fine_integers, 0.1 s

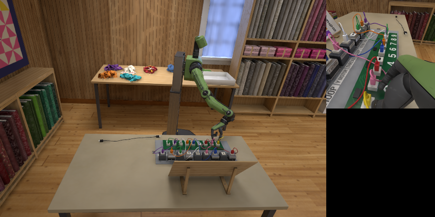R 302 -792 894, 12 -49 -86, -99 -12 -7, 13, tips 15 28 125, 15 68 125, 7 43 73, -10 40 66. Base. Camera 68 -2080 1801, -13 87 -47, 98 18 6
30242,-79158,89379,20654,-18585,6159,1260,1506,2795,12452,1459,6769,12547,651,4342,7290,-1013,4033,6614,0,0,0

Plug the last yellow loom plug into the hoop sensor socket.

27694,-77603,92215,19657,-19192,4577,1376,1506,2595,12452,1459,6869,12547,568,4349,7372,-1013,3969,6620,-2,0,2
